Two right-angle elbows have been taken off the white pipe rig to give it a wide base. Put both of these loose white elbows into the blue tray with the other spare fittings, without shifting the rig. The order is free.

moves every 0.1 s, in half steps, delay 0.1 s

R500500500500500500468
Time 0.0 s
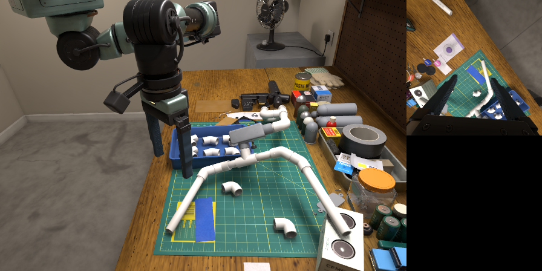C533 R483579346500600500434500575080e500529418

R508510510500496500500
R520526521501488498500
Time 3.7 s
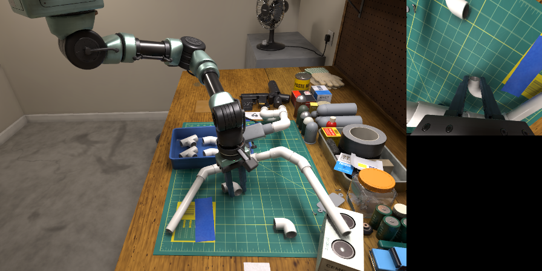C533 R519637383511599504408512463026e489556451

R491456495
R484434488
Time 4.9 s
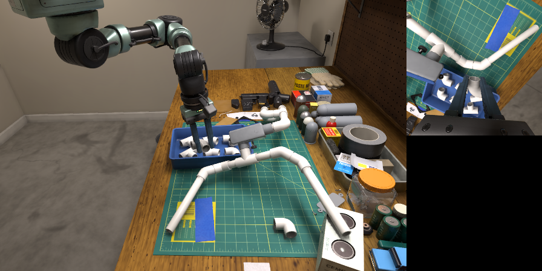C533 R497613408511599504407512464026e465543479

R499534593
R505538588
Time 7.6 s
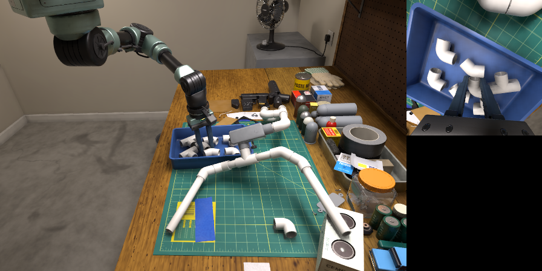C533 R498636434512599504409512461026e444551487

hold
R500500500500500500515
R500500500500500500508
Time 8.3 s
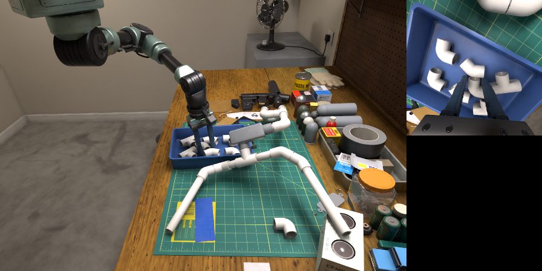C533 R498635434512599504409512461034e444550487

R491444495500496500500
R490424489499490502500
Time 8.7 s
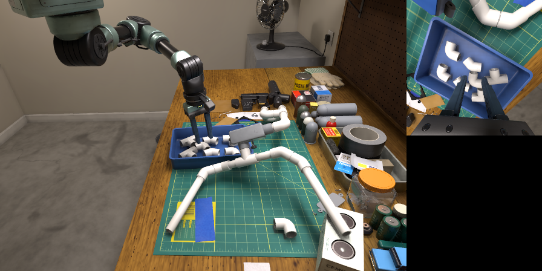C533 R496619431511599505412512455034e445543488

R492438432498474503500
R496462414496470502500
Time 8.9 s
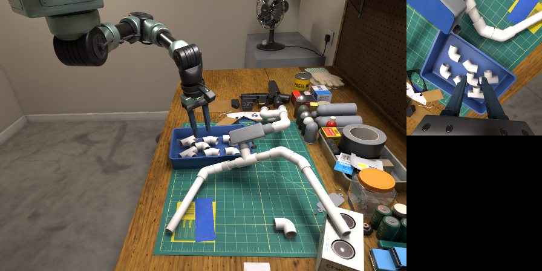C533 R495612424510599505416511446034e451541486

R504484404496468502500
R511498401496468502500
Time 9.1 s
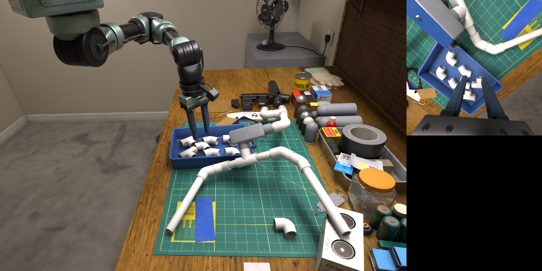C533 R495610413508600505423509436034e463542480

R517506403496466502500
R525512410496466502500
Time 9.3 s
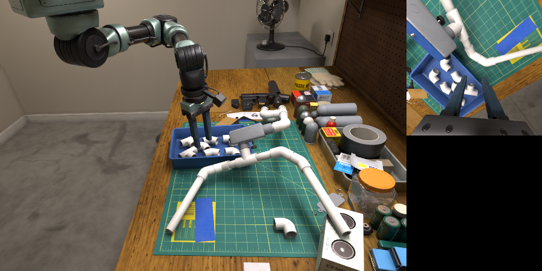C533 R497610402507600505432508427034e474544472

R531516414496466502500
R540518419496464502500
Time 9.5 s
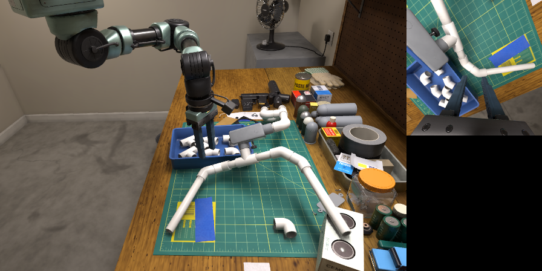C533 R502612390504600504445506417034e482546464

R548520421496464502500e549530427
R555520426496466502500
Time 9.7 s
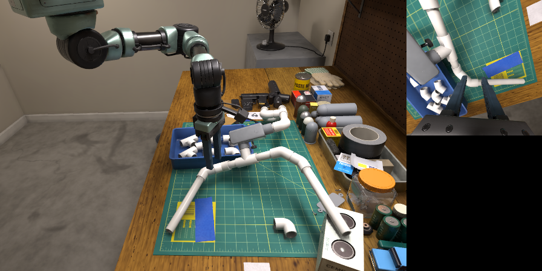C533 R506614384503600504454505411034e488549455

R563520428496466500500
R568520431496468500500
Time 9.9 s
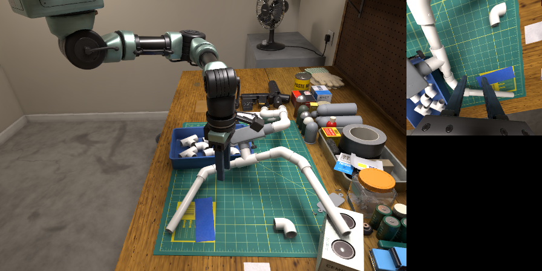C533 R513616375502600503466503406034e492551447

R573520434497468501500
R576522436496470500500
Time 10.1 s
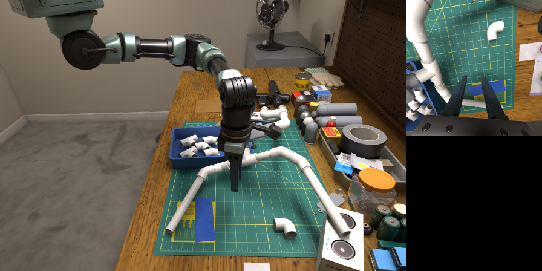C533 R523619366500600502481502402034e496553438

R576524441496474500500
R573526449497478501500
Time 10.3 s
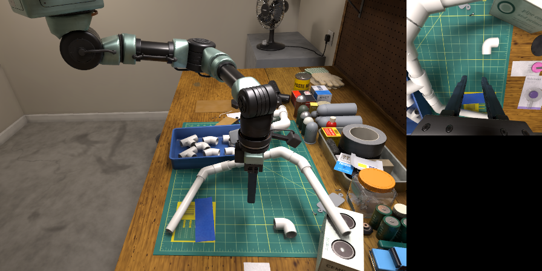C533 R529622361499600501489501401034e498554429

R563528459498484499500
R548530471498490496500
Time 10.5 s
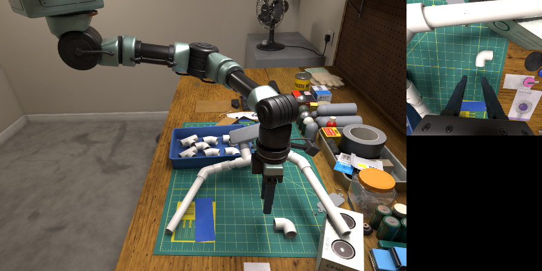C533 R535625356499600501496501400034e499554420

R531522484498494496500
R514510497
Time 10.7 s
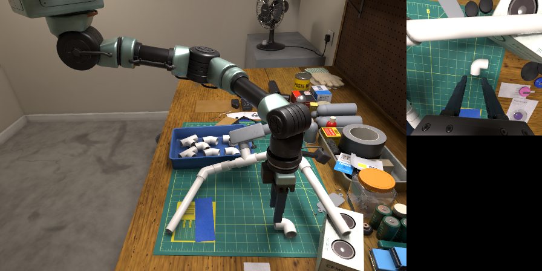C533 R539628354499600500498500400034e499555417

hold
hold
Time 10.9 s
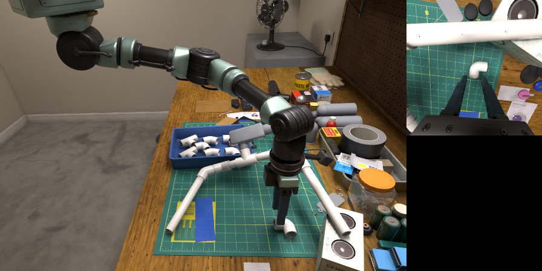C533 R539628354500600500498500400034e499555417

hold
R500514500500500500514
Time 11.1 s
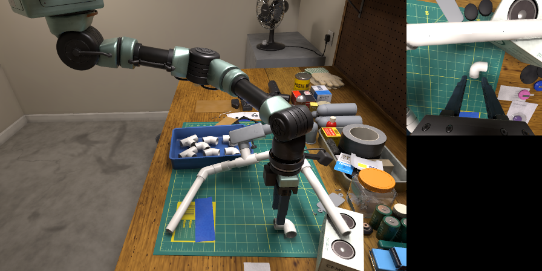C533 R539628354500600500498500400036e498555417

R502530501
R502536501
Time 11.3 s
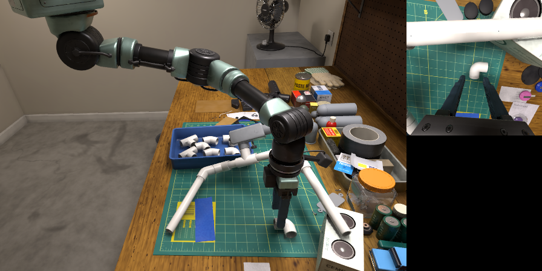C533 R539631354500600500498500400048e498557416

R501536498
R498530499
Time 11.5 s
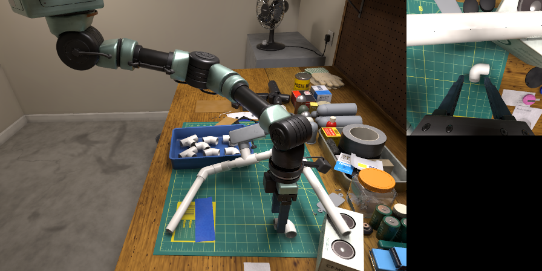C533 R540635354500600500498500400048e498559415

R500522500
R500512500
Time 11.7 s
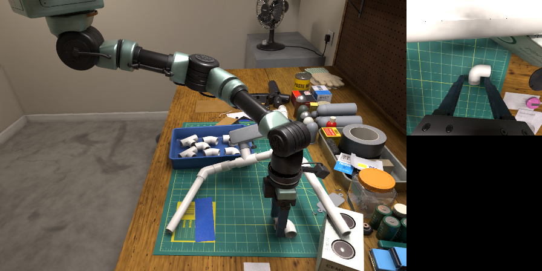C533 R540638354500600500498500400048e497560415

hold
hold
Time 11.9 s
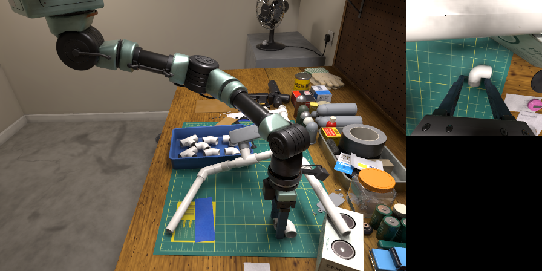C533 R539638354500600500498500400048e497560415

hold
R502500501500500500460
R502500501500500500460
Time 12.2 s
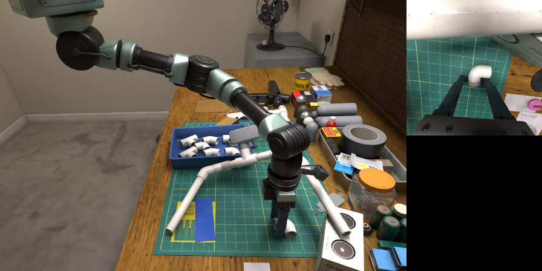C533 R539638354500600500498500400047e497560415

R500500500500500500460
hold
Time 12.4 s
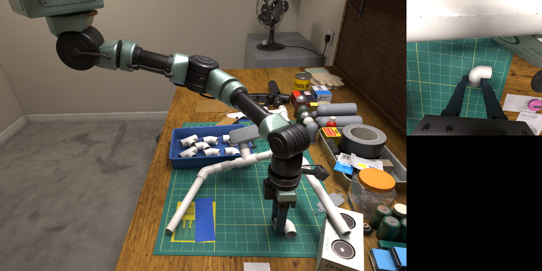C533 R540638354500600500498500400027e497560415

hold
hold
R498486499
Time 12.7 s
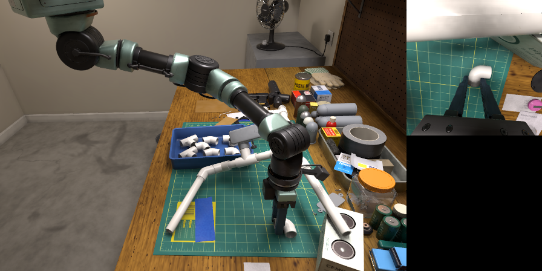C533 R540638354500600500498500400027e497560415

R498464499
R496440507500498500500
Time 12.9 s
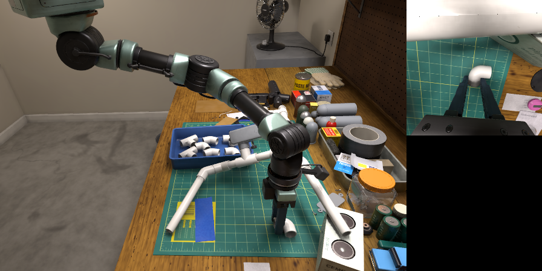C533 R539636354500600500498500400027e498558416

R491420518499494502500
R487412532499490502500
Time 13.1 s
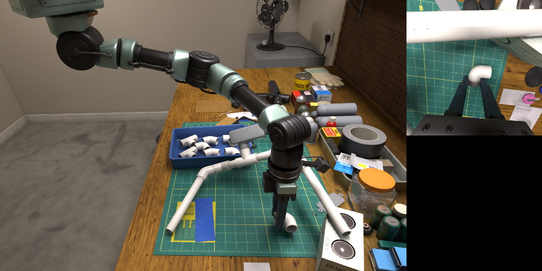C533 R538626356500600500500500400028e499554420

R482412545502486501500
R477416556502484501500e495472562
